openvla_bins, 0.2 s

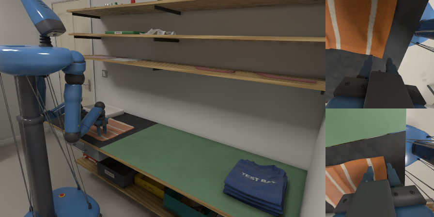R -474 196 1650, -1 95 33, -61 25 -75, 41. L -708 133 1818, -2 95 33, -61 25 -75, 41. Base. Camera 758, 4 -95 -30

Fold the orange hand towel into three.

127 132 128 127 128 128 110 127 132 128 128 128 128 110 128 128 128
